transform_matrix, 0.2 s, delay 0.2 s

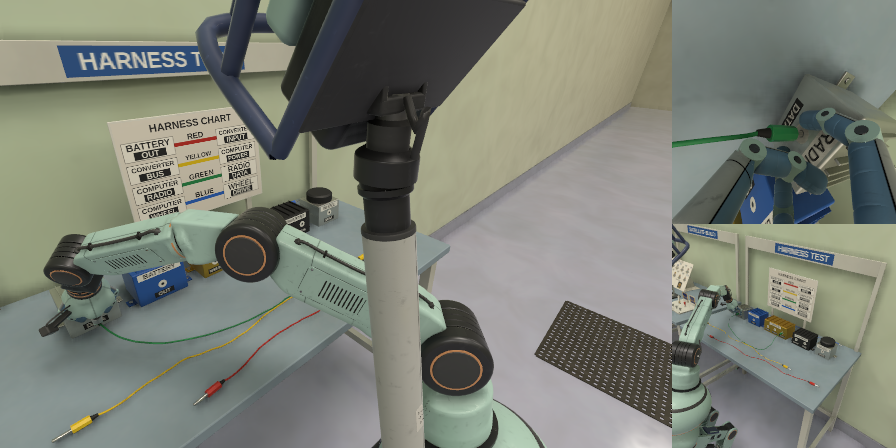R 631 395 48, 48 -3 -88, 88 -7 48, 39, tips 0 28 102, 24 12 145, -24 13 145. Base. Camera -201 460 638, 61 -64 -46, -71 -70 2
matrix: 0.072 0.876 0.478 0.631 0.997 -0.066 -0.028 0.395 0.008 0.478 -0.878 0.048; gripper: 0.039; thumb: 0.000 0.028 0.102; index: 0.024 0.012 0.145; middle: -0.024 0.013 0.145
base: 0.000 0.000 0.000

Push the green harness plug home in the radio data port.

matrix: 0.063 0.876 0.478 0.626 0.998 -0.059 -0.023 0.395 0.008 0.478 -0.878 0.048; gripper: 0.038; index: 0.024 0.013 0.146; middle: -0.023 0.013 0.146
